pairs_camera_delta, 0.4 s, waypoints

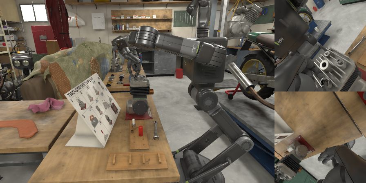R -9 -217 1344, 24 31 -92, 0 95 32, 66, tips 15 6 124, 24 87 125, 6 88 126, -10 40 66, -21 39 59. L -18 -108 1056, 2 95 32, -95 -8 30, 8, tips 16 -30 125, 15 -64 126, 7 -42 72, -10 -39 65, -21 -39 59. Base. Camera 499, -2 -94 -33

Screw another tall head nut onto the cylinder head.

R: position x=+0 y=+0 z=-1 grip=+1 thumb thumb_x=-1 thumb_y=-1 thumb_z=+0 middle middle_x=+0 middle_y=+0 middle_z=+0 ring ring_x=+0 ring_y=+0 ring_z=-1 little little_x=+0 little_y=+0 little_z=+0 | L: position x=+0 y=+1 z=-1 rotation rx=-1.2 ry=-52.2 rz=-17.8 grip=+1 thumb thumb_x=+0 thumb_y=+0 thumb_z=+0 index index_x=+0 index_y=+0 index_z=+0 middle middle_x=+0 middle_y=-1 middle_z=+1 ring ring_x=+0 ring_y=-1 ring_z=+1 little little_x=+1 little_y=-1 little_z=+0 | base forward=+0 left=+0 turn_left=+0.0
